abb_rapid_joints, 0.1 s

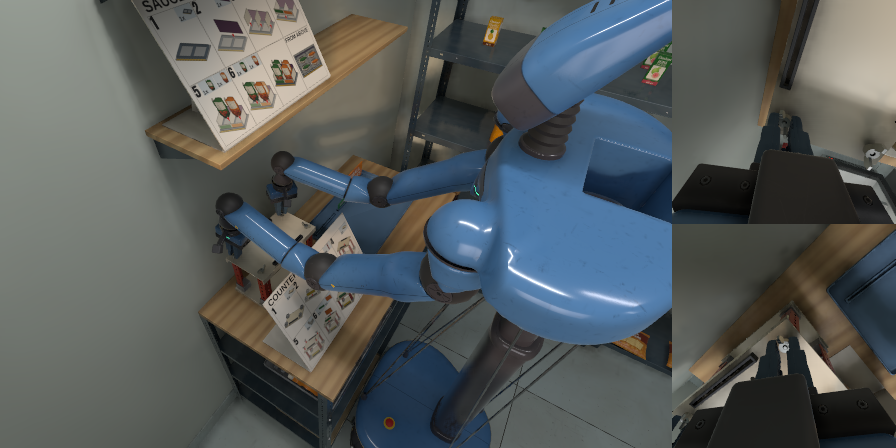R joints -17 51 52 -2 -96 48, 708 -36 1035, 14 0 -99, -52 -85 -7, 13. L joints -2 47 61 0 -100 -84, 715 196 1033, 14 0 -99, -99 -7 -14, 14. Torso joints 750. Base. Camera 53 691 1984, 35 -59 -73, -85 -53 2
T_ROB_R: MoveAbsJ [-16.8,51.4,52.5,-2.4,-96.3,48.3], vmax, fine, tool0;
T_ROB_R: g_MoveTo 12.9;
T_ROB_L: MoveAbsJ [-1.8,47.1,60.6,0.0,-99.8,-84.3], vmax, fine, tool0;
T_ROB_L: g_MoveTo 13.8;
Set_torso [749.6];
Set_base [0.0,0.0,0.0];

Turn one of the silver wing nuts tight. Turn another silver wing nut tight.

T_ROB_R: MoveAbsJ [-16.8,51.4,52.4,-2.5,-96.2,75.2], vmax, fine, tool0;
T_ROB_R: g_MoveTo 9.8;
T_ROB_L: MoveAbsJ [-1.8,47.0,60.6,-0.1,-99.6,-85.0], vmax, fine, tool0;
T_ROB_L: g_MoveTo 10.9;
Set_base [0.1,-0.2,0.0];
